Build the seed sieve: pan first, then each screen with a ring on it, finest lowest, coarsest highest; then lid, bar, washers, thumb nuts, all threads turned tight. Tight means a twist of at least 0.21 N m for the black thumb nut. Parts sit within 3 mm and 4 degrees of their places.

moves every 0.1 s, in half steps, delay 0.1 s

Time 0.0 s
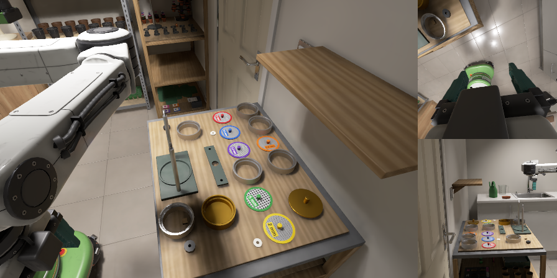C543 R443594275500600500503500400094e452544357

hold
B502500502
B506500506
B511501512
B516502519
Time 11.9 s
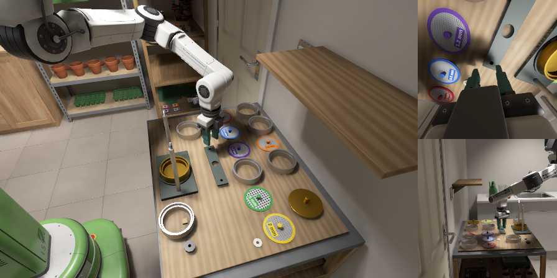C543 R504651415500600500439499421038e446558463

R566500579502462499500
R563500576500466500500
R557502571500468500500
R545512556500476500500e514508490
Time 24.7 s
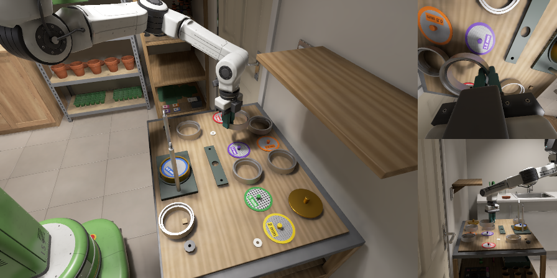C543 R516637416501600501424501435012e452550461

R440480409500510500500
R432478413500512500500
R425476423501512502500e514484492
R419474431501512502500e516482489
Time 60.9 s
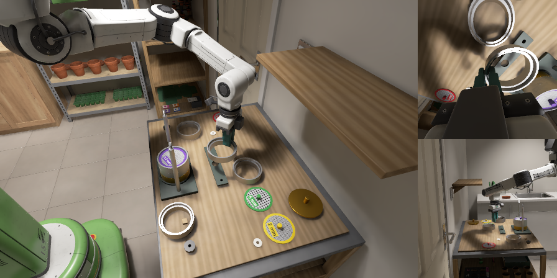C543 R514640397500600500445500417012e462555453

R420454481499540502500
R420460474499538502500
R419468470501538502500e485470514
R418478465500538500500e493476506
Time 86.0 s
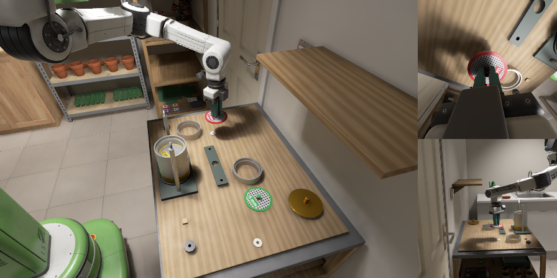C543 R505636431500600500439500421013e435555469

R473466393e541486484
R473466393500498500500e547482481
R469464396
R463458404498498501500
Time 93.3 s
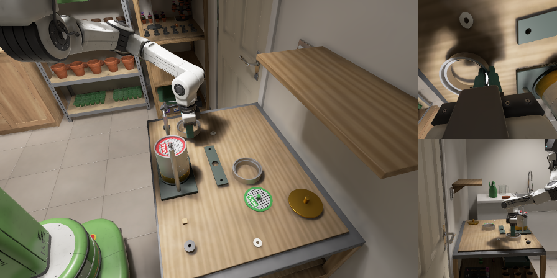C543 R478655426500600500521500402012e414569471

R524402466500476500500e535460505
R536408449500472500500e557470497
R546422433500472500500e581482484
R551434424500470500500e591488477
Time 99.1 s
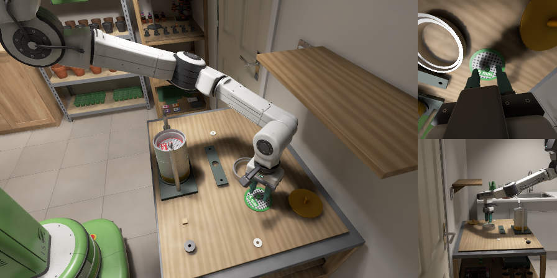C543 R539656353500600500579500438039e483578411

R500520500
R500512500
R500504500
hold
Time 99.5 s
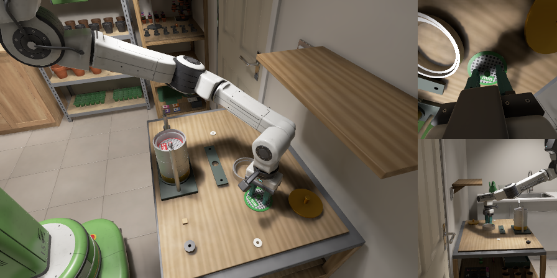C543 R539661353500600500579500438039e482580409

hold
R498500501500500500462
hold
hold
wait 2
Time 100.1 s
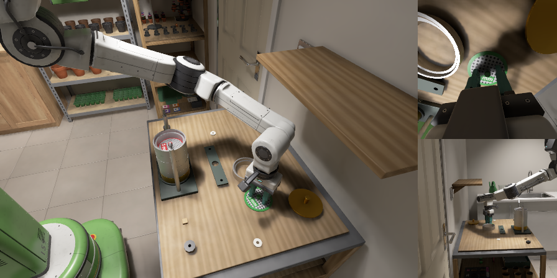C543 R538661353500600500579500438033e482580410

hold
hold
hold
hold
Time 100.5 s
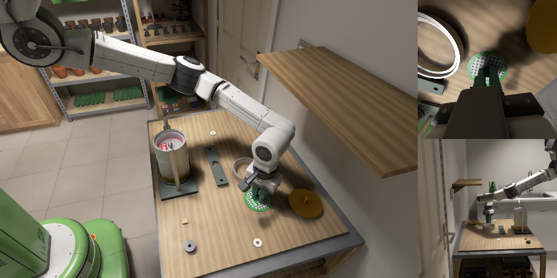C543 R538661353500600500579500438013e482580410

hold
R499474502500502500500e507480509
R492448510
R478436533500504500500
R461442552500506500500
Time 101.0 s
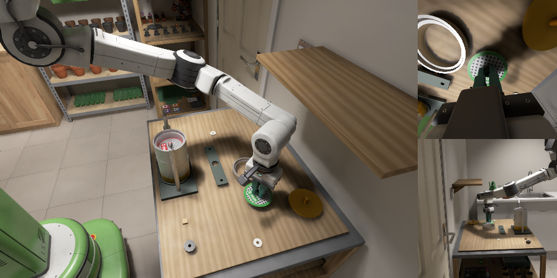C543 R537654354500600500578500437013e483577412

R449458572501508502500
R440474583501510502500e455486591
R435486587501510502500e445488592
R432488585500508500500e439490587
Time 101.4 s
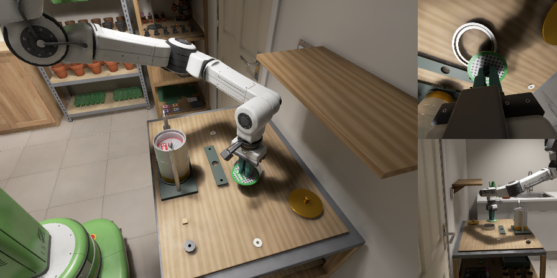C543 R525646372500600500573500432013e473573435

R431478579501508502500
R429464572501510502500
R432444554501510502500
R435426535500508500500e457458553
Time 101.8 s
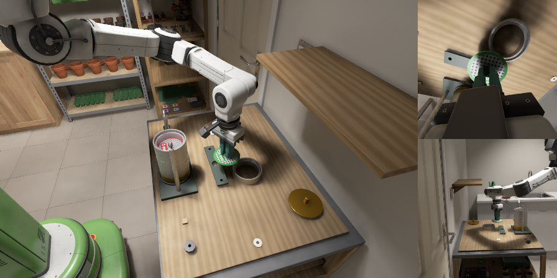C543 R510639386500600500569500427013e459569451

R442412514500508500500e473448539
R443406497501510502500e485450527
R440410487501510502500e491454519
R431420482501508502500e490460517
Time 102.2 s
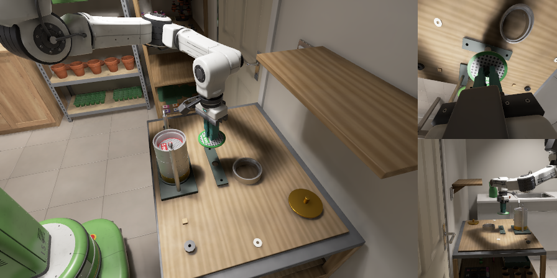C543 R498620387500600500564500423013e455559458

R417438477500508500500e487472514
R408458474500510500500e489480511
R406480474501508502500
R411494477499506502500
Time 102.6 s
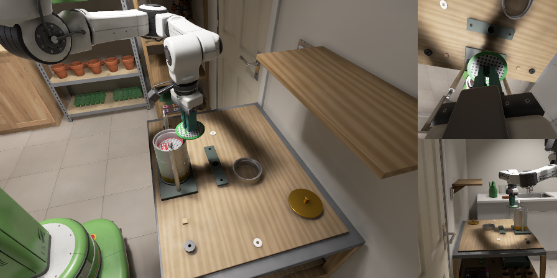C543 R482611383501600500559500420013e453555460

R428510479498506501500
R448518485
R473514491
R491506496501500502500
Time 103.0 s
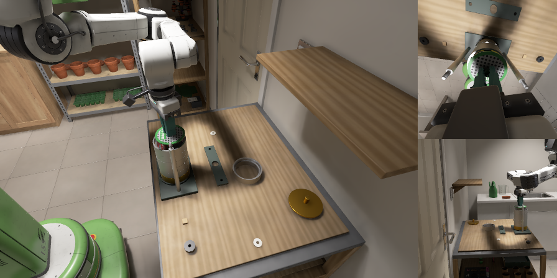C543 R468613379500600500557499418013e451558460

hold
hold
R500510500
R500522500
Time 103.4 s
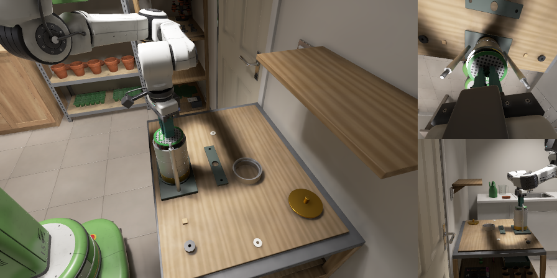C543 R468614379500600500557500418013e451558460

R500524500
R500520500
R500514500
R500510500500500500520
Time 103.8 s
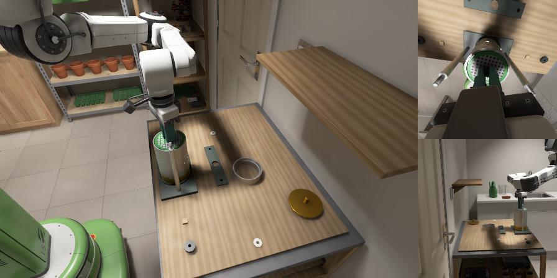C543 R468619379500600500557500418013e450561460

hold
hold
hold
hold
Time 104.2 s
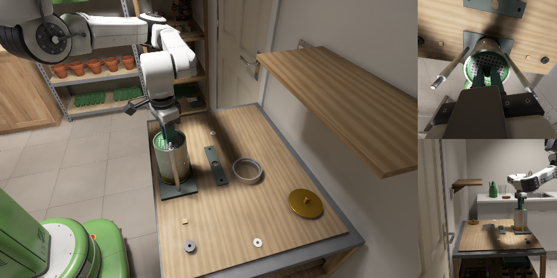C543 R468620379500600500557500418022e450562460

hold
hold
hold
R504476499e507480502
R515456502500498500500e511466501
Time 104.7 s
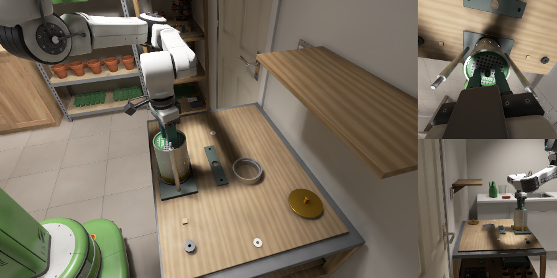C543 R468619379500600500557500418033e450562460

R547460506500494500500
R580480511500492500500
R601500514500488500500
R604516515500488500500
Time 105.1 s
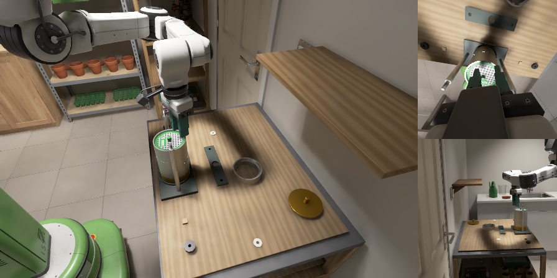C543 R480613381500600500560500420033e453556459

R601534512500488500500e526510480
R594552511499486498500e525518477
R586568511501486498500e522530475
R578578512501486498500e520536474
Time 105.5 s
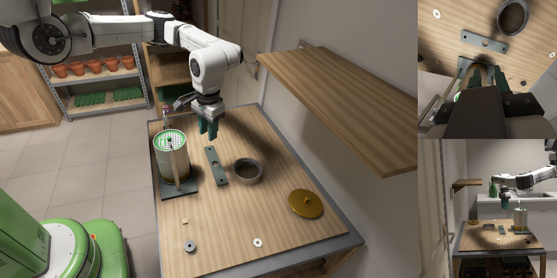C543 R503623384500600500569500428033e459561454

R571584509499486498500
R567586509499488498500
R562584508500488500500
R555578505500490500500
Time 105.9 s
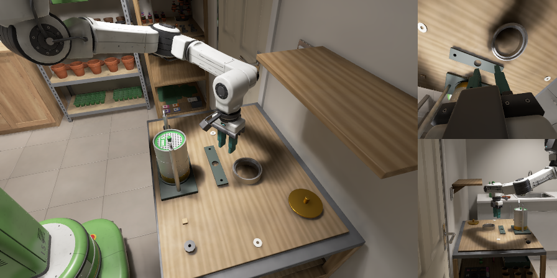C543 R515638386500600500575500433033e462567449

R541570505499492498500e513532472
R526556503501494498500e507520481
R511532501
R502512499
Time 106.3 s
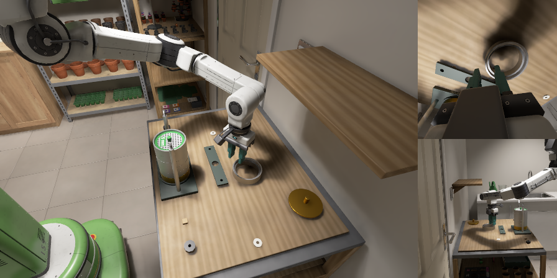C543 R523651387500600500578500438033e465574443

hold
hold
R500514500
R500528500
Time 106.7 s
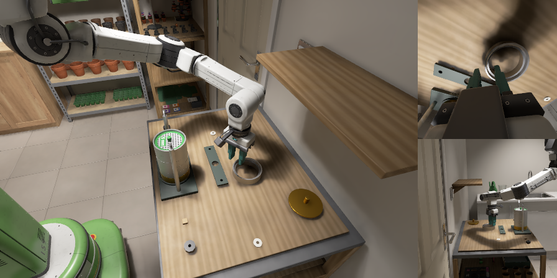C543 R523652387500600500578500438033e465575442

R500534500
R499530498
R499522498
R500514500
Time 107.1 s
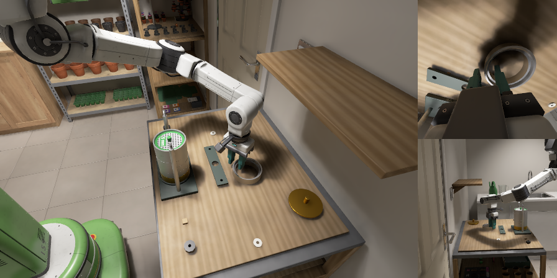C543 R523659387500600500578500438033e465579441

R500506500
hold
hold
R500500500500500500468
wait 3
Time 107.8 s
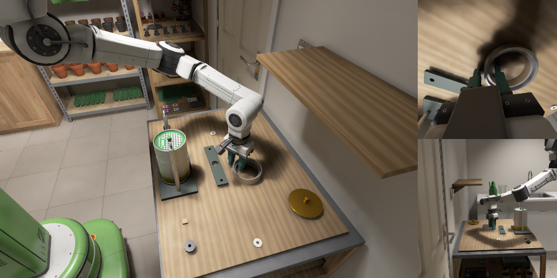C543 R523660387500600500578500438033e465579440

hold
hold
hold
hold
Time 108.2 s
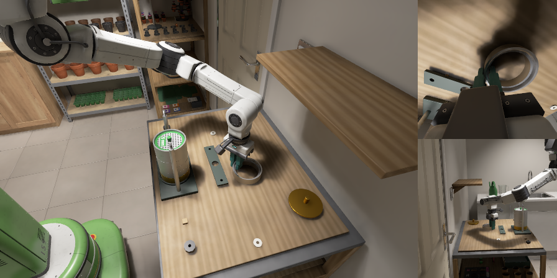C543 R523660387500600500578500438012e465579440

hold
hold
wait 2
R494474500
R487448499500500500500e496472522
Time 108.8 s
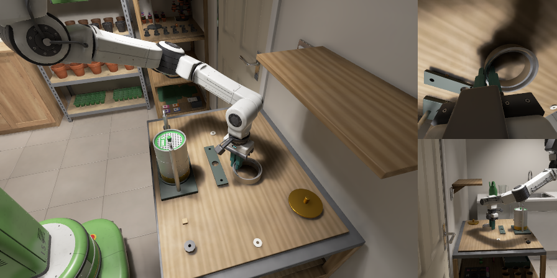C543 R523659387500600500578500438011e464579441

R475426501e492460531
R461418500500502500500e485458537
R451412501500504500500e480456541
R444410501500504500500e478458539
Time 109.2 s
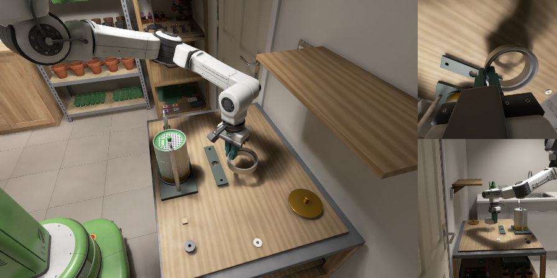C543 R517645387501600500577500437011e463573446

R444406501498504501500e479456535
R444406501498504501500e478456533
R442410501501504502500e479456531
R438412501501504502500e480456526
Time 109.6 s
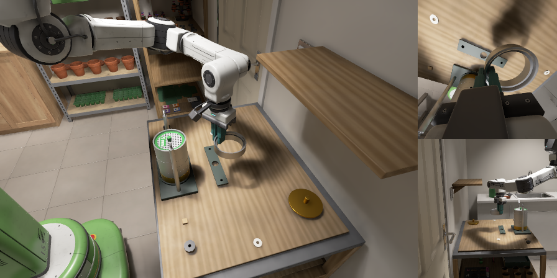C543 R505625387501600500576499435011e458563454

R433416498500504500500e476458527
R427422499500504500500e473462528
R417434500500504500500e468470527
R409446500499504502500e466472526
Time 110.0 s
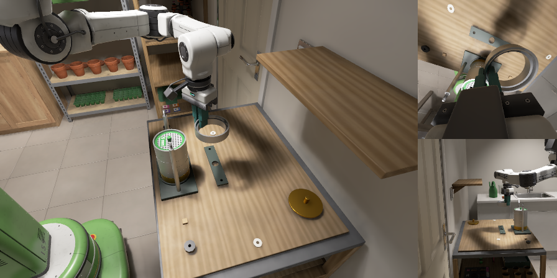C543 R491609387501600500574500432011e453555460

R401468501499504502500
R399488501500504500500
R404508499500504500500
R417526500
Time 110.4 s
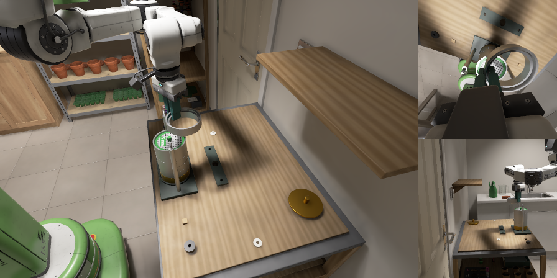C543 R470603387501600500571500430011e445551465

R444540499499502502500
R468542498
R487528499500502500500
hold
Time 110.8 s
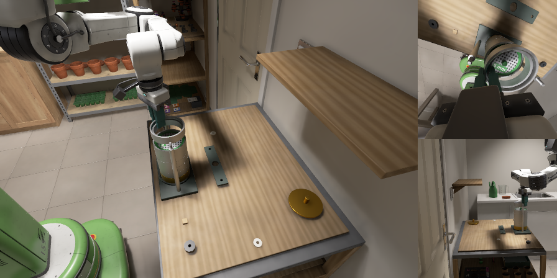C543 R460611387500600500570500429011e439557467

hold
hold
R502510499
R502522499
R502524499e496508499
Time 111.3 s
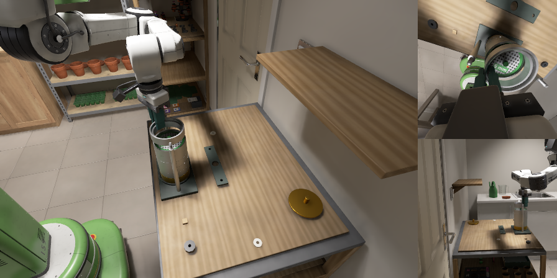C543 R460614387500600500570500429011e438560467

R500518500
R500514500
R500510500500500500519
hold
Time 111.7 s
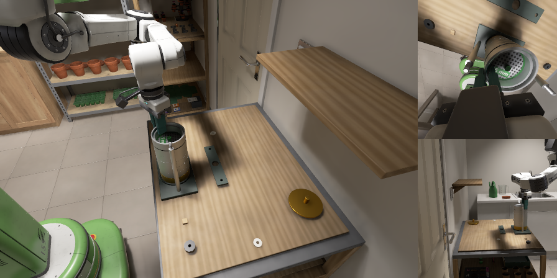C543 R460617387500600500570500429011e438561467

hold
hold
hold
hold
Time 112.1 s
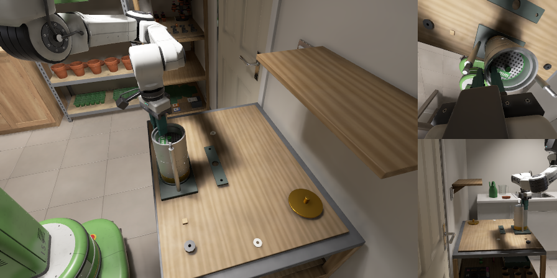C543 R460618387500600500570500429023e438561467

hold
hold
R499478498
R500454500
R504430501
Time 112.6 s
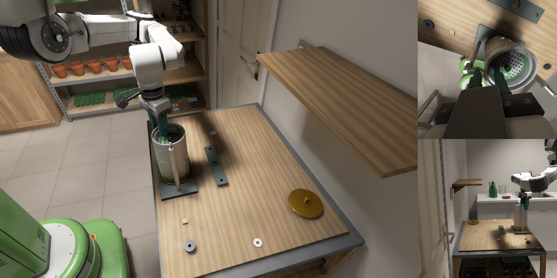C543 R460615387500600500570500429030e439559467

R513420501
R536424503e522446498
R561440504e526454495
R583468506e528474488
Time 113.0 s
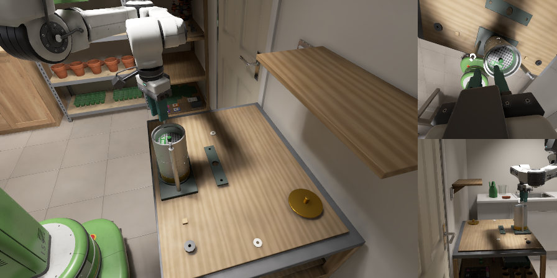C543 R465600388500600500570500429030e443548466

R593496505e528496488
R597516506e533504483
R595530507499500498500
R587534507
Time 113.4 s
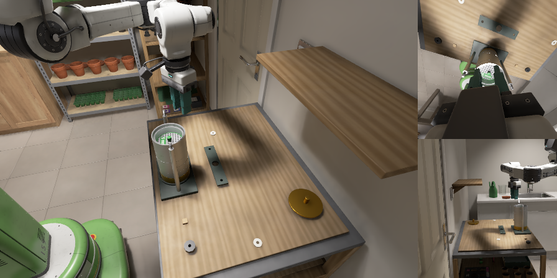C543 R482599389499600500570500429030e448548464

R574536506
R555540503
R536536503
R517522502
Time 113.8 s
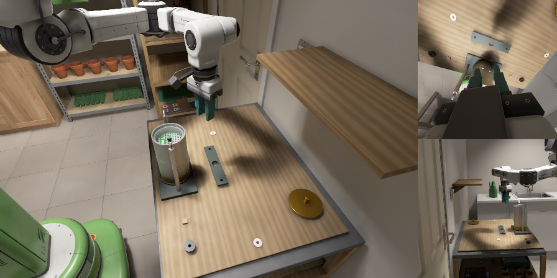C543 R497606390500600500570500429030e453552460

hold
hold
R500500500
B500499500
B501491500
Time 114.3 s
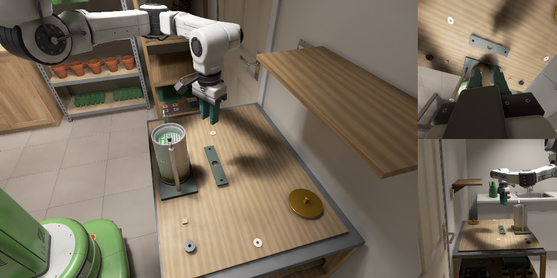C543 R500609390500600500570499429030e454554459

B502479500
B503472500
B503477499
B502489499
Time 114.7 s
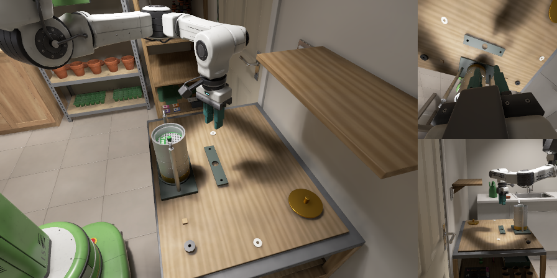C543 R504609384501600500570499429030e458554453

hold
hold
hold
hold
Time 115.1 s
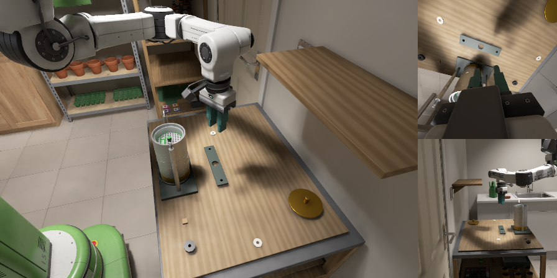C543 R505609381500600500570500428030e460554450

R500504500
R500514500e500514500
R500528500e500530500
R500542500e500542500
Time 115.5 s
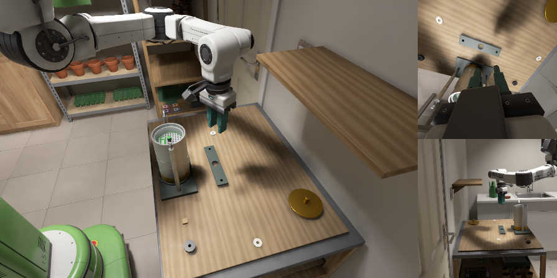C543 R505610381501600500570499428030e460555450

R500550500e500548500
R500554500e500552500
R498548501e500548500
R498544501e500546500
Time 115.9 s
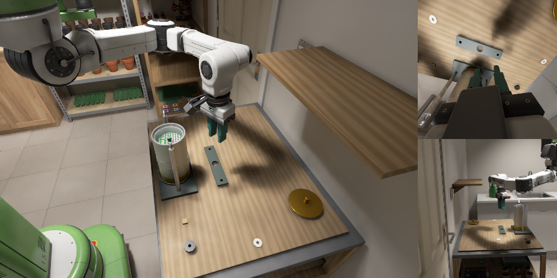C543 R505621381501600500570499428030e459565450

R500544500e500546500
R499546498e500546500
R499542498e500544500
R500538500e500540500
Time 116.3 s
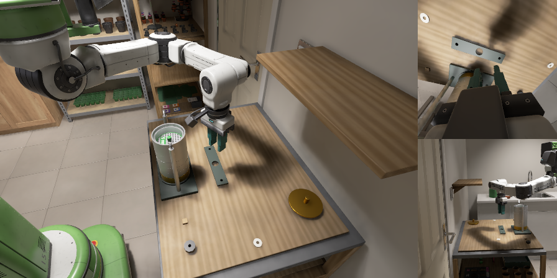C543 R505631381501600500570499428030e459575450

R500538500e500538500
R500536500e500536500
R500528500e502530499
Re501518502
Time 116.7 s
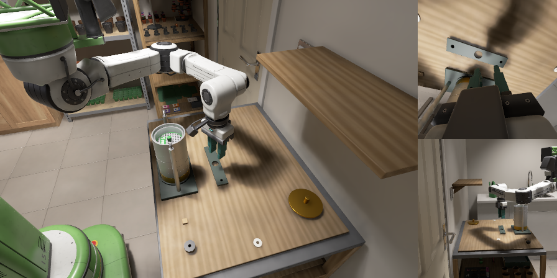C543 R505639381501600500570499428030e459583450

hold
hold
hold
hold
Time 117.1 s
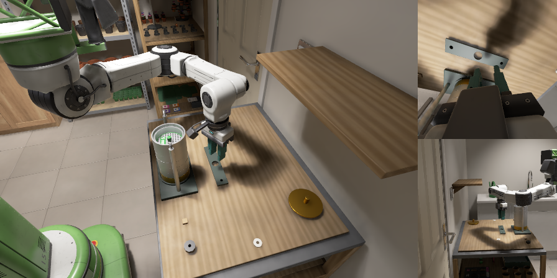C543 R505640381501600500570499428030e460585450

R522502488500506500510
R549504474500514500500
R573508463500524500500
R584508460500532500500
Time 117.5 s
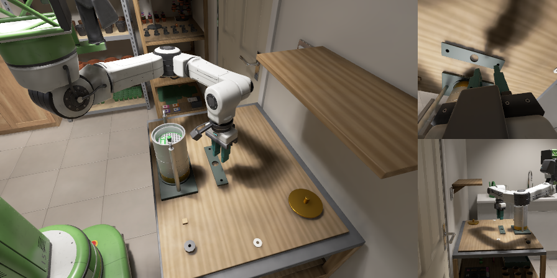C543 R510641379500600500566500425030e464585447

R592508456502536499500
R595508453502538499500e566490432
R597508452499538498500e565488426
R597510452499538498500e556492426
